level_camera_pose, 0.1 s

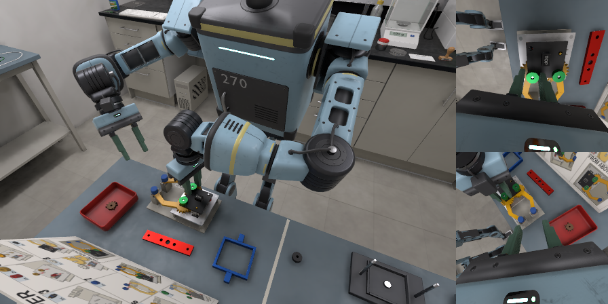R -256 461 474, 40 79 -46, -75 0 -66, 42. L -98 547 420, 0 100 0, -63 0 -78, 29. Base. Camera 618, 0 70 72, 100 -1 0
R436615368540579454425500434042 L475637355500600500437500422029 B500500500

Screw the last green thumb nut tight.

L475637355500600500437500423000
